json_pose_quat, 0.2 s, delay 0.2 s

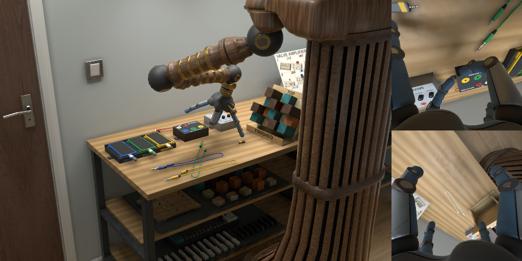R 411 -497 283, 0 0 -100, 0 100 0, 195, tips 0 -110 179, 109 0 179, 0 109 179, -109 0 179. L 550 125 63, 25 20 -95, -62 78 0, 24, tips 0 22 163, 146 0 157, 0 -21 163, -146 0 158. Base. Camera -1158 1356 938, 77 -51 -39, -55 -83 -1
{"right": {"position": [0.411, -0.497, 0.283], "rotation": [0.001, 0.000, -1.000, 0.000], "gripper": 0.195, "thumb": [0.000, -0.110, 0.179], "index": [0.109, 0.000, 0.179], "middle": [0.000, 0.109, 0.179], "ring": [-0.109, 0.000, 0.179]}, "left": {"position": [0.550, 0.125, 0.063], "rotation": [0.155, -0.325, 0.931, 0.052], "gripper": 0.024, "thumb": [0.000, 0.022, 0.163], "index": [0.146, 0.000, 0.157], "middle": [0.000, -0.021, 0.163], "ring": [-0.146, 0.000, 0.158]}, "base": [0.000, 0.000, 0.000]}

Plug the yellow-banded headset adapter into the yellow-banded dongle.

{"right": {"rotation": [0.000, 0.000, -1.000, 0.000]}, "left": {"position": [0.551, 0.127, 0.045], "rotation": [0.158, -0.321, 0.932, 0.055], "thumb": [0.000, 0.022, 0.162], "middle": [0.000, -0.022, 0.163]}}
